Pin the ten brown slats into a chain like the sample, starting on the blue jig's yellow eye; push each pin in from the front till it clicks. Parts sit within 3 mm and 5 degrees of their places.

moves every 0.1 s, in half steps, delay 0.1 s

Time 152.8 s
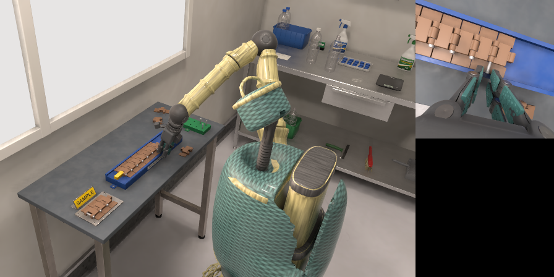C534 R469766615474595514548500588018e570643656

R509498495486500474500
R511496495483500467500
R509498495484500469500
R507496495487500476500
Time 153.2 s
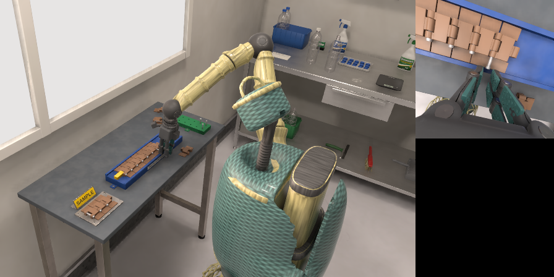C534 R471766614493600504548500588018e568648661

R505498497490500484500
R503498496495500491500
R500498498
hold
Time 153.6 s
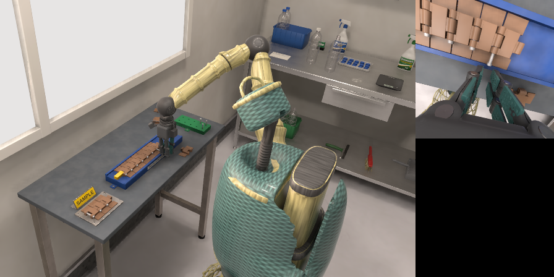C534 R472765613503600498548500588018e565652665

R500500500500500500482
hold
hold
hold
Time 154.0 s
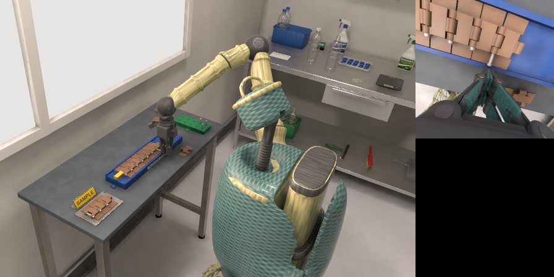C534 R472765613503600498548500588000e564652665

R498500500
R489502505
R480502509
R478502511
R476500513
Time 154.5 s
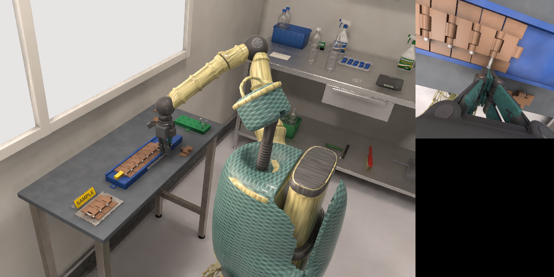C534 R470766614504600498548500588000e563652665

R476500513
R478500511
R482500510
R485502508
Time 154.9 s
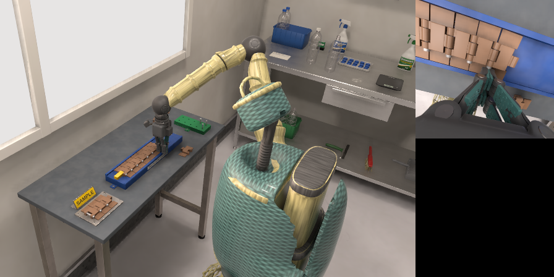C534 R467766616504600498548500588000e560653665

R485502508
hold
hold
R493502503
R504500499
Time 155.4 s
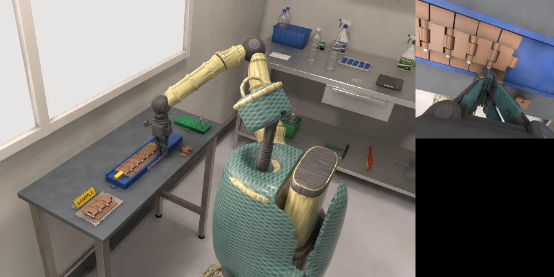C534 R467766616505600498548500588000e560654665

R513496494
R518490490500496500500
R519480497500474500500
R517474507500452502500
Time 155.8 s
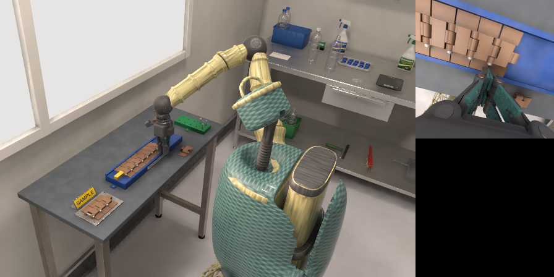C534 R468765616503600498548500588000e563653665

R518472513500444500500
R516474512502442500500
R513480510502440500500
R515488510500442500540
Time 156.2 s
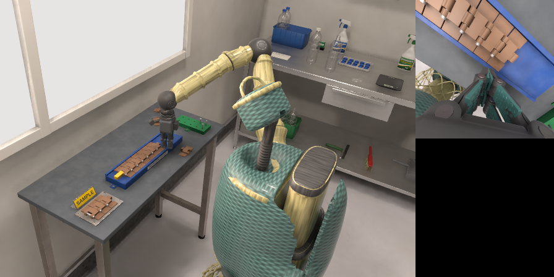C534 R472760617503600500514500599000e570657671

R515494510500442500540
R517498510500442500540
R515500510500442500540
R515500510500444500518
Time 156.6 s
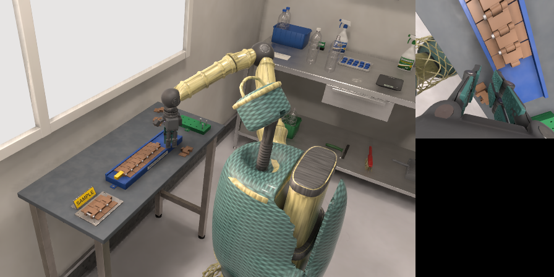C534 R476757620502600501469500595027e574664677

R515500510500444500500
R516500512500442500500
R517500510500442500500
R515500510500442500500
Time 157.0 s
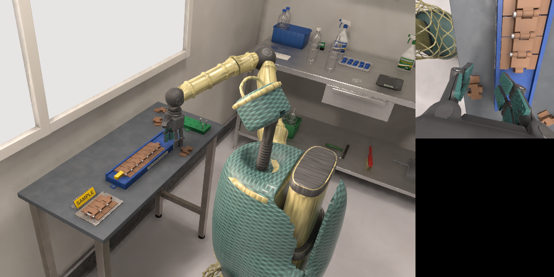C534 R480757622501600502427500569056e579671683

R515500510500442500500
R515500510500442500500
R515498510500442500500
R515500510500442500500
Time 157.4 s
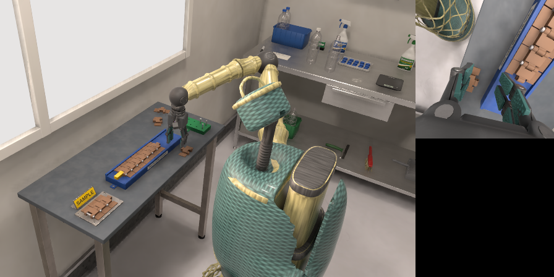C534 R483757625500600502405500530056e583678687

R517502510500442500500
R517500510500442500500
R514502512500442500500
R515506510500442498500
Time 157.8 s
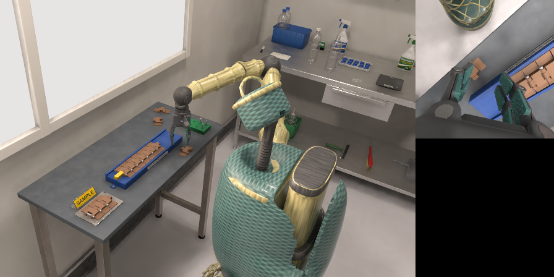C534 R487757627499600501401499486056e588684690

R515512510500440498500
R515516510500442500500
R517518510500442500500
R517518510500442498500
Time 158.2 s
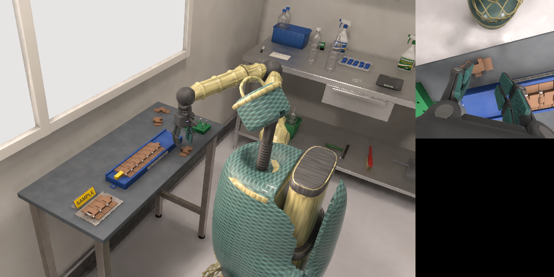C534 R490760630499600500417500444056e592690693

R513518510500446498500
R511516510500450500500
R509512507500462500500
R508508503500476500500
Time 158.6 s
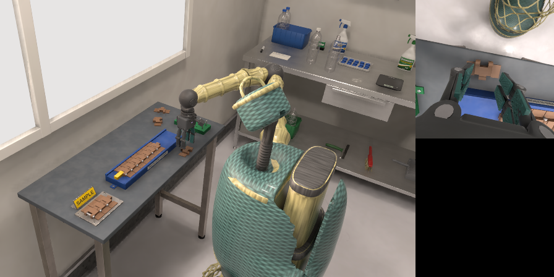C534 R493763632500600500443500418056e595696696

hold
hold
R500500500500500500500
R500500500
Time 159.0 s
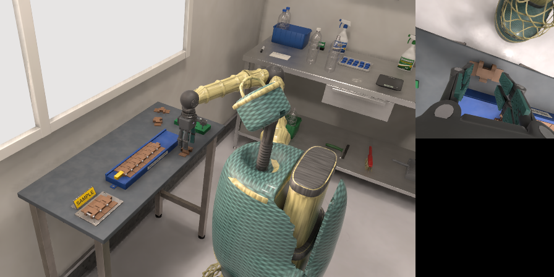C534 R494765633500600500457500410056e596698696

hold
R500506498
R500516498
R500528498
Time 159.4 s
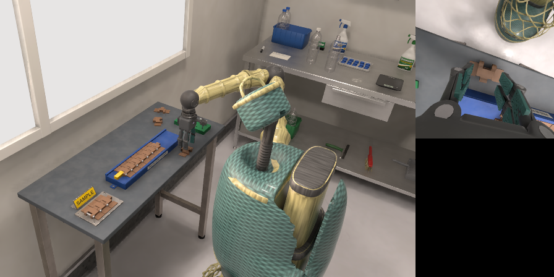C534 R494765633500600500457500410056e596698696

R498532498
R498526498
R500516498500500500476
hold
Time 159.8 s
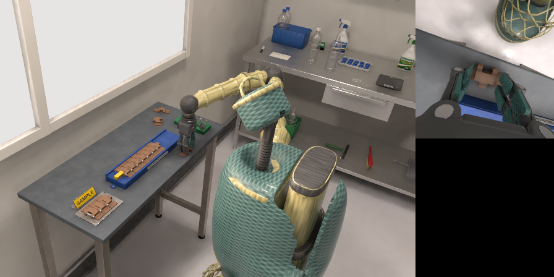C534 R494772633500600500457500410056e595700697

R500502500
hold
R500498500
R500484500
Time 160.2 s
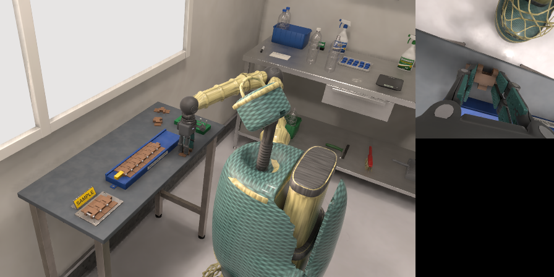C534 R494772633500600500457500410041e595700697

R500464498e503494496
R498446498502502500500e503486494
R494438499500508500500
R488448502500520498500
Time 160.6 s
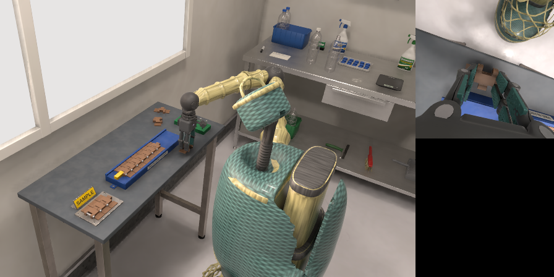C534 R494765633499600500456500410041e596698696

R479462503500532498500
R471480504500544500500
R467492507500554500500
R465498507500558500500
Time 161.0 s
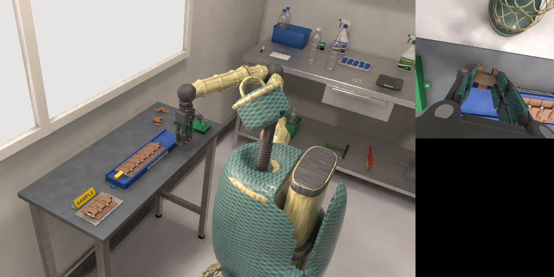C534 R490757634500600500437500423041e593693694

R465500507500560500500
R465498507500560500500
R465498507500560502500
R463500507500560502500
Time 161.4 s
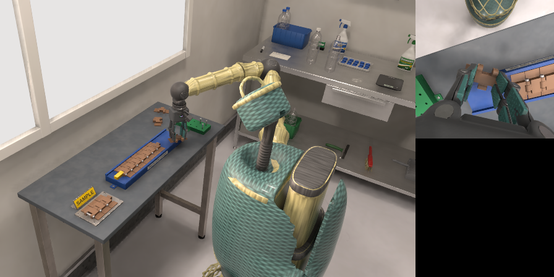C534 R482757636501600500409501459041e587687692

R463500507500558500500
R463504507500560500500e469482489
R465508507502560500500e469484489
R467516507502558500500
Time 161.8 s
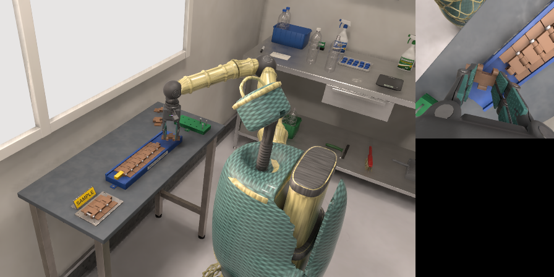C534 R474757637500600499400501504041e581682689

R467520507500556502500
R473518504500542502500
R483514504500528500500
R492506501500514500500
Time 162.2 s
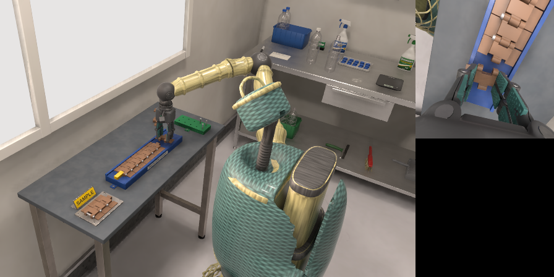C534 R467761639500600500409500542041e575679687

hold
hold
hold
R502504500
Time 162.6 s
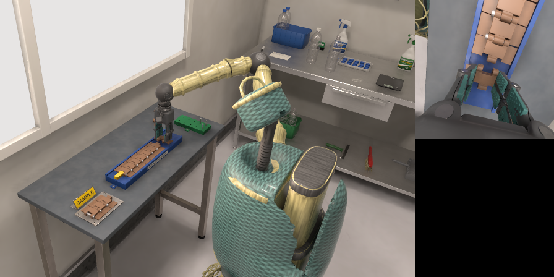C534 R466762639500600500412500548041e573679687

R502508500
R496508501
R492508503
R494508499
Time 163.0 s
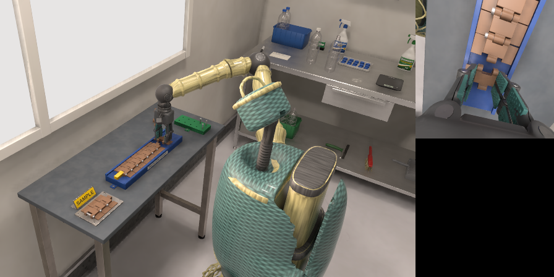C534 R466764640500600500412500548041e573679687

R496508497
R499506494
R499502490
R498502486
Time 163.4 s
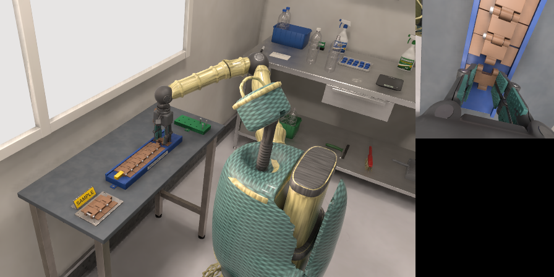C534 R465765639500600500412500548041e572680687

R496500485
R497500490
hold
hold
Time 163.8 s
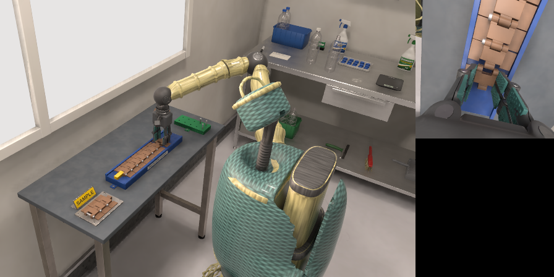C534 R464765637500600500412500548041e570679686

R497500492
R494502485
R494502487
R499502494500500500512
hold
